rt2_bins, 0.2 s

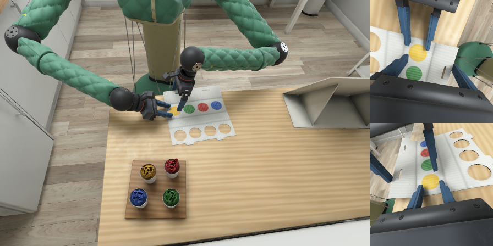R 664 241 16, -33 77 -55, 92 40 0, 40. L 607 266 40, 12 -23 -97, -92 -40 -3, 110. Camera 1150 371 724, -53 -6 -85, -19 98 5

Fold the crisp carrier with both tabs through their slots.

0 128 128 128 128 128 128 162 134 130 137 128 128 128 0
